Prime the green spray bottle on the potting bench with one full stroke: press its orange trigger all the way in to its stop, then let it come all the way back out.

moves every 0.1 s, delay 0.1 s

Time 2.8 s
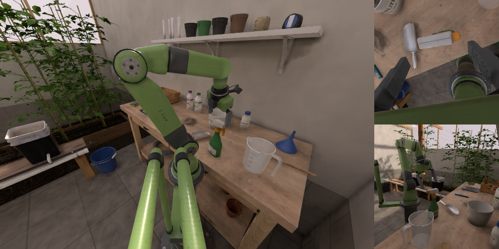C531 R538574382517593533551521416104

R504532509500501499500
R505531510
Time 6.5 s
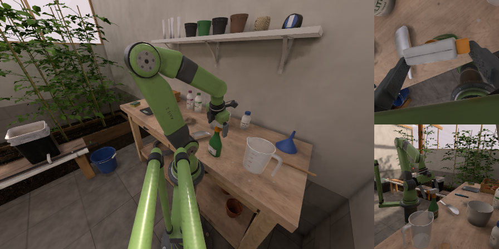C531 R539583384518593533550520416104

R496448485
R498447486
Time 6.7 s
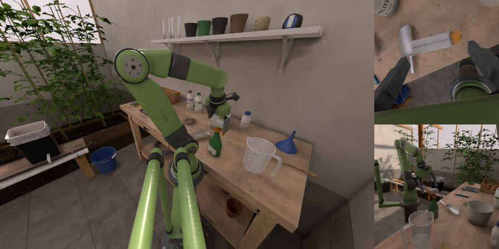C531 R538573381519592533550520416104

R501449488
R503456491
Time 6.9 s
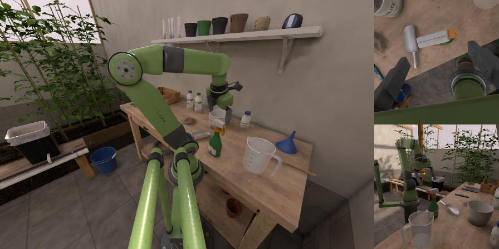C531 R538562378519592533549520415104

R503474496
hold
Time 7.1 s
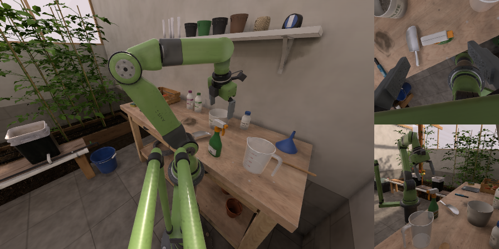C531 R539555377519592533549520415104

R500500500
hold
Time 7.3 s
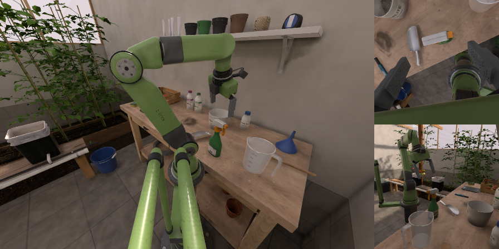C531 R539555377518593533550520416104

hold
hold
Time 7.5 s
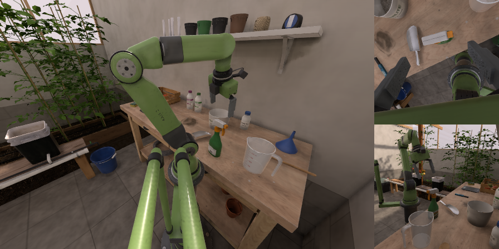C531 R539555377518593533550520416104

hold
hold
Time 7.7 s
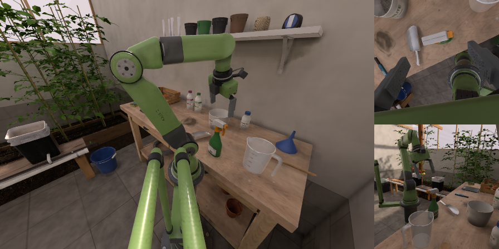C531 R539555377518593533550520416104

hold
hold
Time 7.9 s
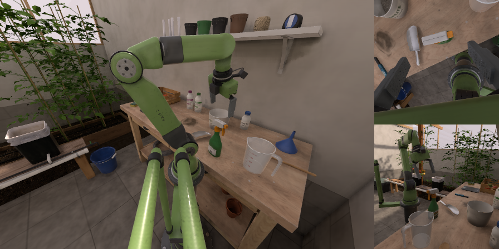C531 R539555377518593533550520416104

done
